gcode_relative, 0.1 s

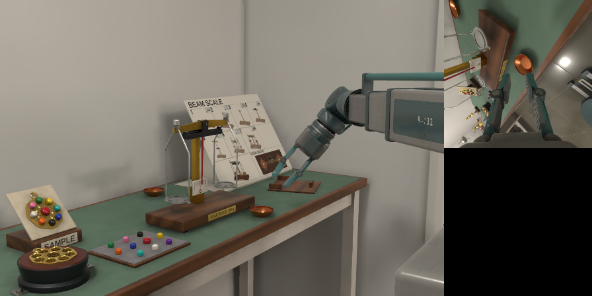R 625 -385 100, 55 30 -78, -71 -33 -63, 26. Base. Camera -23 765 385, 58 -80 -16, -81 -59 0

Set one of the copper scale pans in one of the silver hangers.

G91 G1 X-0.2 Y1.1 Z-8.5 A-0.1 B-0.9 C0.4 S25.7
